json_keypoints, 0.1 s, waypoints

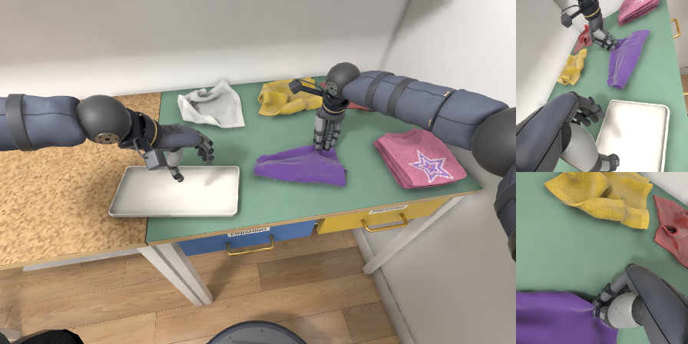R 650 -123 821, -40 4 -92, 91 -10 -40, 0, tips 14 41 125, 21 49 125, 4 48 126, -13 47 122, -27 49 110. L 470 184 902, 1 -1 -100, -76 65 -1, 60, tips 14 -10 125, 21 -84 126, 4 -84 126, -12 -85 122, -27 -87 109. Base. Head 5 52. Camera 125 7 1345, 61 5 -79, 9 -100 0
{"right": {"points": [697.4, -127.8, 931.3, 640.9, -121.5, 825.2, 659.1, -123.6, 817.3], "thumb": [14.0, 40.7, 124.8], "index": [20.5, 49.4, 125.3], "middle": [4.3, 48.4, 126.4], "ring": [-13.0, 47.0, 121.9], "little": [-27.3, 49.1, 109.6]}, "left": {"points": [469.5, 184.6, 1022.5, 440.1, 209.4, 902.1, 500.6, 157.7, 902.9], "thumb": [14.5, -9.6, 124.5], "index": [20.6, -84.1, 125.7], "middle": [4.1, -84.4, 125.7], "ring": [-12.3, -84.5, 121.6], "little": [-27.4, -87.0, 109.4]}, "base": [0.0, 0.0, 0.000], "head": [0.086, 0.906]}

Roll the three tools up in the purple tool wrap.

{"right": {"points": [702.4, -130.0, 930.9, 645.0, -123.2, 825.3, 663.2, -125.1, 817.2], "thumb": [17.4, 63.2, 115.6], "index": [19.6, 37.5, 120.7], "middle": [4.7, 41.8, 122.6], "ring": [-13.0, 46.9, 121.9], "little": [-27.4, 49.0, 109.6]}, "left": {"points": [469.8, 184.7, 1022.9, 440.2, 209.7, 902.6, 500.4, 157.5, 903.3], "thumb": [14.6, -9.1, 124.6], "index": [21.4, -85.1, 125.8], "middle": [4.1, -84.2, 125.7], "little": [-27.0, -86.5, 108.9]}, "base": [-0.6, 0.0, 0.000], "head": [0.075, 0.899]}
